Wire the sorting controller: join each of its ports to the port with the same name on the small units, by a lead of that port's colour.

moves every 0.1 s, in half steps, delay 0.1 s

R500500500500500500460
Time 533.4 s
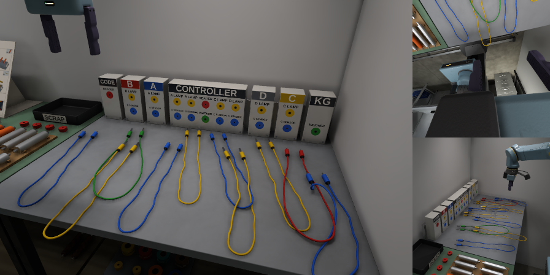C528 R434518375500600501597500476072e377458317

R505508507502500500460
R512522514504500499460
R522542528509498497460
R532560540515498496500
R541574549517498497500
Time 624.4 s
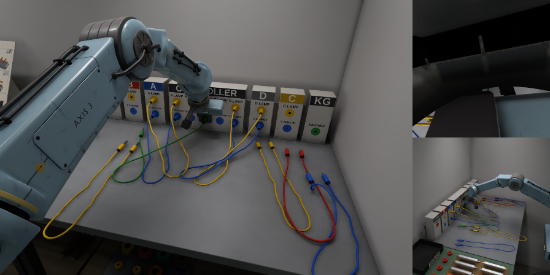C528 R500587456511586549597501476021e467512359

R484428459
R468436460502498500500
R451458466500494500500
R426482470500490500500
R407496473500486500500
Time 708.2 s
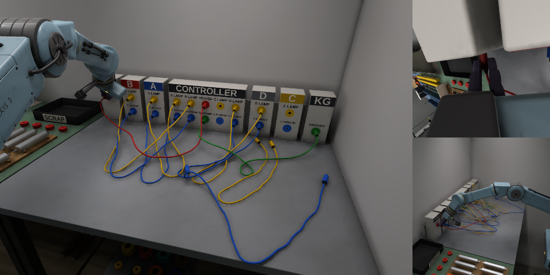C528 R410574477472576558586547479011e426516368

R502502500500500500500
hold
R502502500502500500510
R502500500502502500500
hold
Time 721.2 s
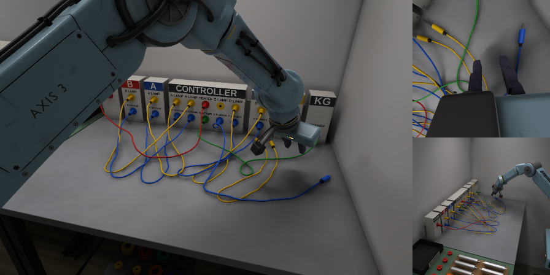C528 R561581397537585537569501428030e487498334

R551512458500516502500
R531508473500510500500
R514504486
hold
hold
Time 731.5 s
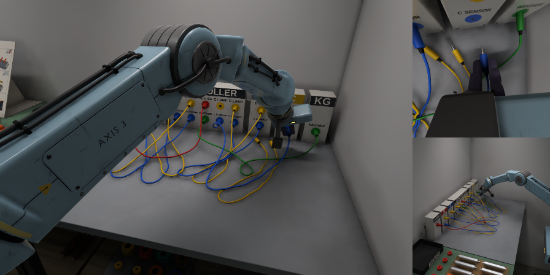C528 R566584426541581543591466477011e494516346

R479498505 B500490500
R477500506 B500488500
R475500506 B500487500
R475500506 B500486500
R470500507 B500485500
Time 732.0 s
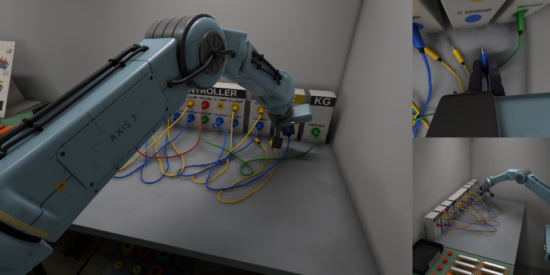C528 R566584426540581543591467477011e496514346

R468500509 B501484500
R470502507 B501484500
R470500509 B500484500
R471498505 B500484500
R472500508 B500485500
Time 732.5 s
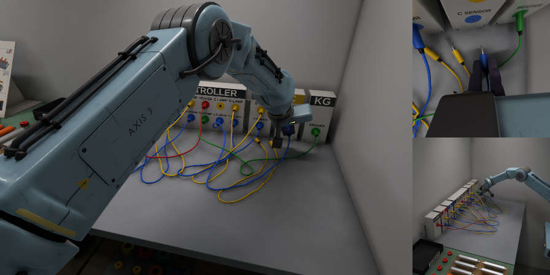C528 R566584426540581543591466477011e499510346

R472500508 B500486500
R472498508 B500487500
R475500506 B500487500
R481500505 B500489500
R483500505 B500491500
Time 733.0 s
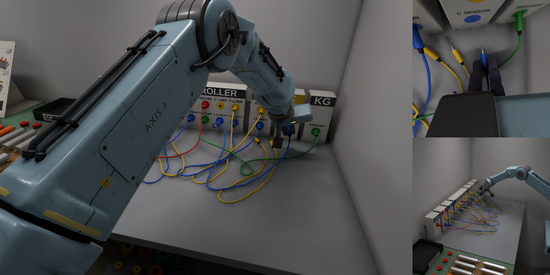C528 R566584426540581543591467477011e501508346

R485500504 B500492500
R489500502 B500494500
R494500501 B500496500
hold
hold
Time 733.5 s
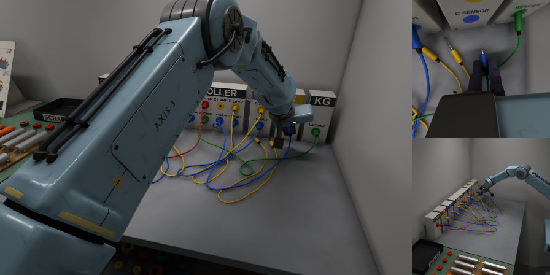C528 R566584426540581543591467477011e502507346

R500500500
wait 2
R500508510
R503514521
R505520531502502500500
R506520535
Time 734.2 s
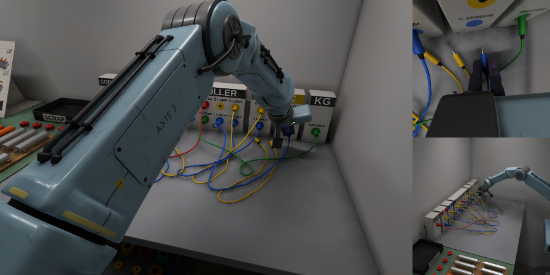C528 R566587430540581543591467476011e503512348

R507516532
R506508523
R504502513
hold
hold
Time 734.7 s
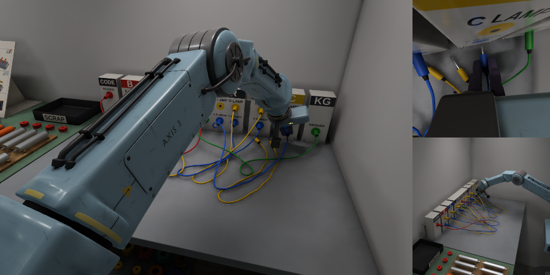C528 R568589436541581543591467476011e504519351

hold
R500500502
R501500504498502500500
R503500507
R502500511
R502500511
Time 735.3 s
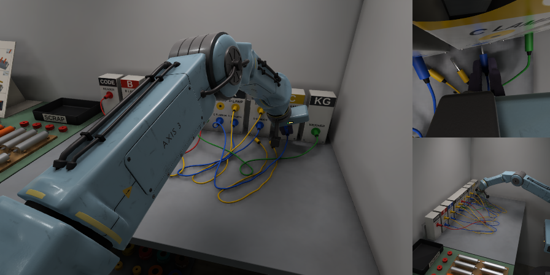C528 R568589437541581542591467475011e504520352

R502500511
R504500513
R506500513
R506500515
R506500515
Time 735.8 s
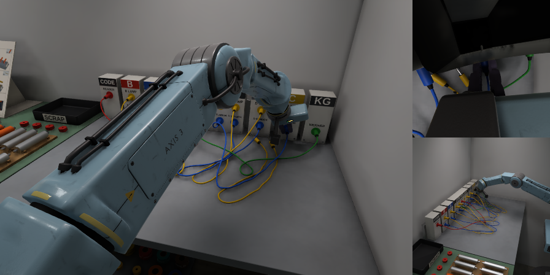C528 R568589439541581541591467475011e504524353

R507500519
R507500521
R507500519
R502502502500500500500
R502500500502498498500
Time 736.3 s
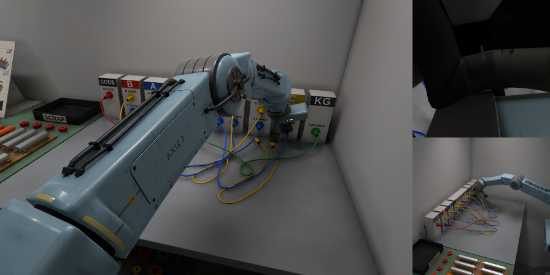C528 R569589440540582540591467475011e505528354

hold
hold
R500500502
hold
R500500502502500498510
R502500502502500498509
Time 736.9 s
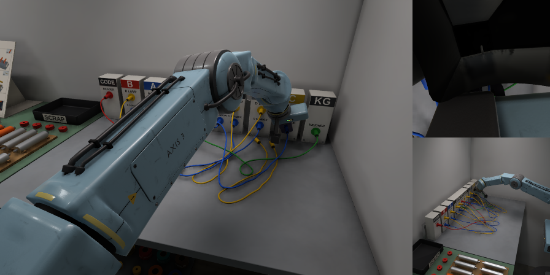C528 R569589440541581541591467476012e505527353

hold
hold
R499496496
R491486491
R484476483
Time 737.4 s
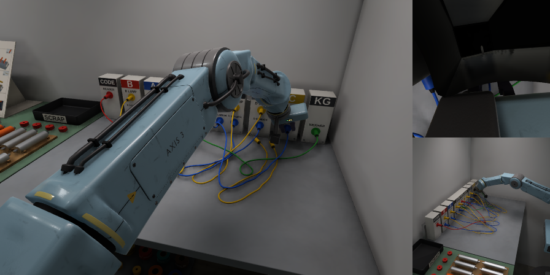C528 R568589440541581542591467475021e505526353

R481476479500498502500
R479482476499496506500
R483490481500490510500
R484496483502486514500
R485500479503482521500
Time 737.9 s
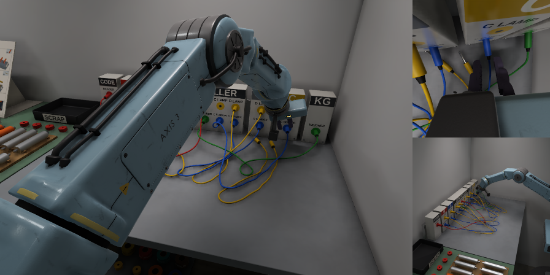C528 R563584434533583545594473481021e505513347

R480498474502480523500
R478498472502478523500
R476500472502478523500
R478500472503480521500
R482498475503482519500
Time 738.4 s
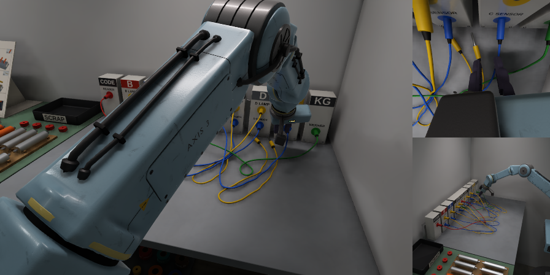C528 R558584428509586550600491498021e516508338

R486498484502488514500
R492500489500492510500
R495500495501496504500
hold
hold
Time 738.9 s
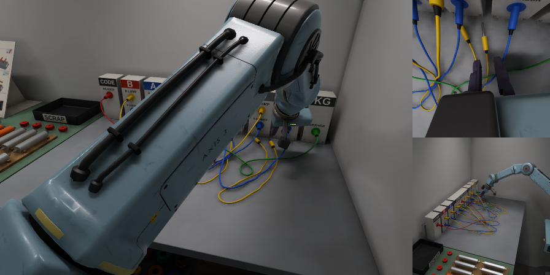C528 R556583424496585552600500507021e523507332

hold
R500514510
R498528522498502500500
R499542534498504500500
R498548538500504500500
R499546532500504500500
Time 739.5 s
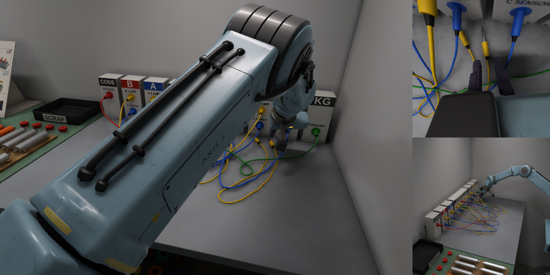C528 R555588428497586551600500506021e522512336

R499534520
R501526508
R502522502
R500514500
hold
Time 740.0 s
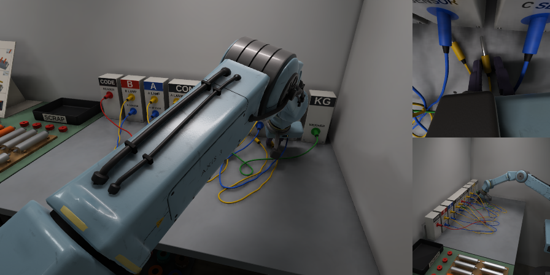C528 R555598433498586551600500504021e522522341

R500500500500500502479
hold
hold
hold
hold
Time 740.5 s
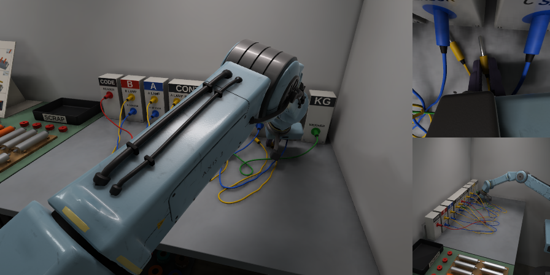C528 R555598433497586551600501504011e522522341

hold
hold
hold
R501486492
R502470486
R505458483500502498500
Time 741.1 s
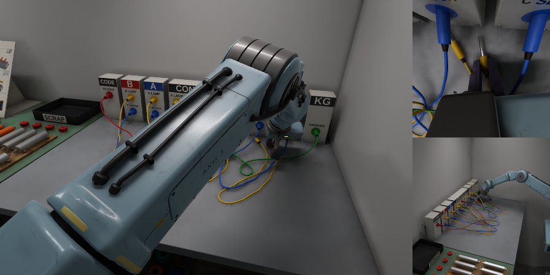C528 R555595432497586551600501504011e522519340

R506460485499502496500
R510466487498508489500
R511476492497512481500
R511476496496516475500
R515470494496518473500
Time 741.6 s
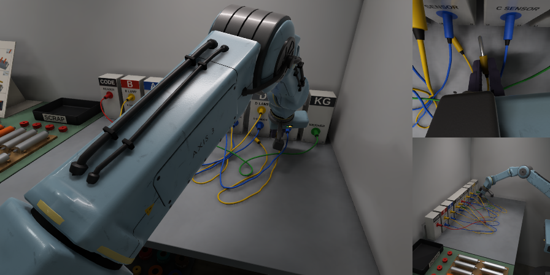C528 R558587429513586549599488495011e515509339

R517466495496518473500
R519466495496518473500
R516472499496518473500
R514476500496516475500
R515480506497512481500
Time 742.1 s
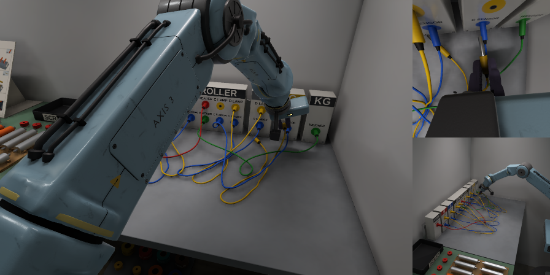C528 R562579428539582543592466481011e502504344

R518482511498506489500
R520488517
R517494521
R510500514
hold
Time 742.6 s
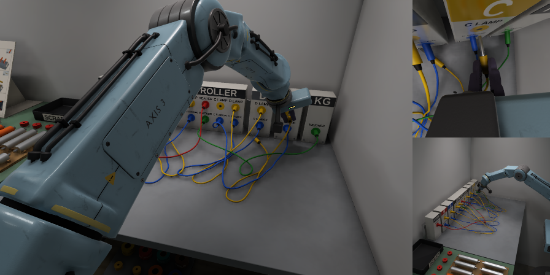C528 R567576432546579540589460478011e498509349

R500500500
hold
R500500502
R499500504
R501500506502500498500
R503500509
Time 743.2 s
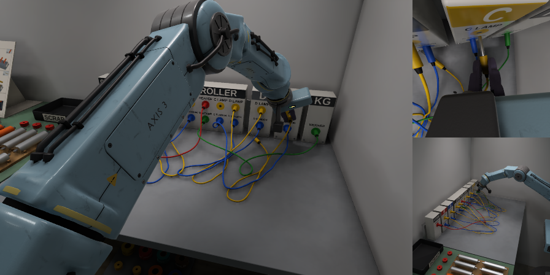C528 R567576433546579540589460478011e499510349

R503500509
R504500511
R504500511
R502500511
R502500511
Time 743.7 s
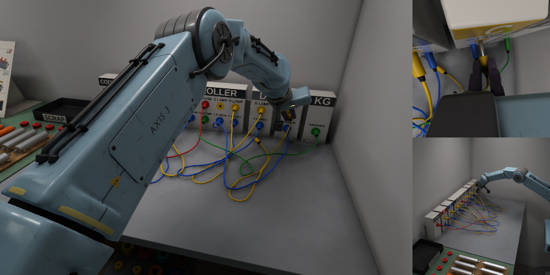C528 R568576435546579541589460477011e499513350

R504500513
R504500513
R504500515
R504500515
R503500517
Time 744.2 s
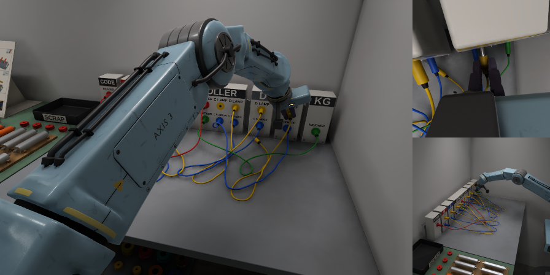C528 R568576438546579540589460477011e500516351

R505500519
R505500521
R502502502500500500500
R500502498
R499502496502500500500
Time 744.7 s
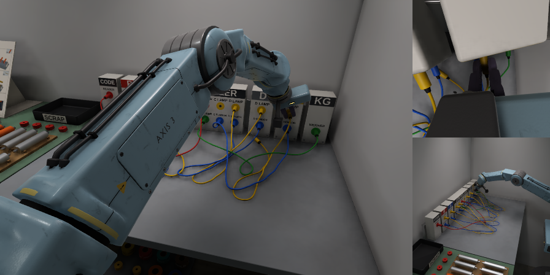C528 R569576439546579540589460477011e501519352

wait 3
R498502498500500500500
R500500500
R501500504
R502500511
R504500515
